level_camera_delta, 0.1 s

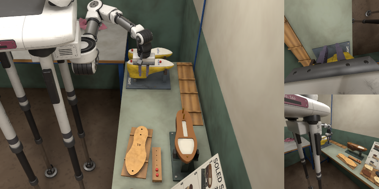R 10 865 1129, 0 100 1, -100 0 2, 25. Base. Camera 1041, 0 67 74, 100 0 0

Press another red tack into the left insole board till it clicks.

R517512439499500499500 B500500500
